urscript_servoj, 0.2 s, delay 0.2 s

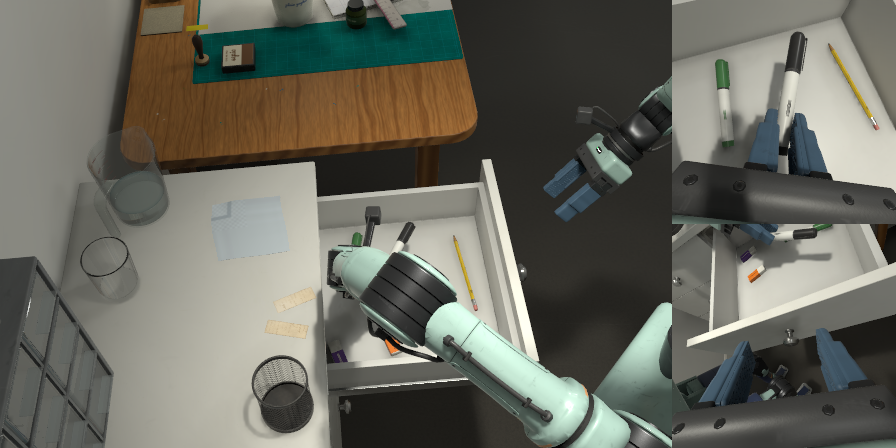R joints 3 13 -39 131 61 54 49, 263 -240 193, 35 66 -67, 67 -67 -31, 66. L joints -3 48 1 93 35 25 74, 452 4 97, 17 -58 -80, -96 -27 -1, 16. Torso joints 284. Camera -64 596 1272, 44 -41 -80, -75 -66 -7
servoj([0.0449, 0.2353, -0.6849, 2.2810, 1.0642, 0.9408, 0.8498]) # right
rq_move(76) # right
servoj([-0.0560, 0.8419, 0.0251, 1.6150, 0.6079, 0.4441, 1.2876]) # left
rq_move(212) # left
set_torso([0.284])

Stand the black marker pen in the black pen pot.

servoj([0.0444, 0.2352, -0.6848, 2.2808, 1.0640, 0.9400, 0.8506]) # right
servoj([-0.1024, 0.7539, -0.0168, 1.6432, 0.5887, 0.5038, 1.3464]) # left
rq_move(255) # left
